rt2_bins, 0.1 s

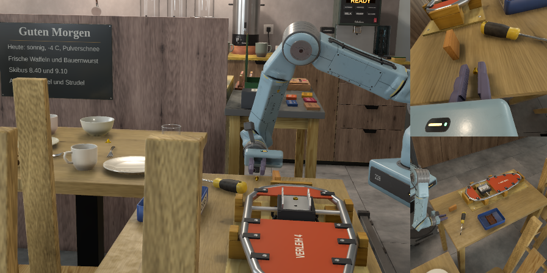R 558 -51 17, 35 91 -24, 93 -36 2, 18. Base. Camera 1077 1417 445, -25 -95 -21, -97 25 2

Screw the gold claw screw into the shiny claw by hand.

0 127 129 126 128 128 128 192 128 128 128
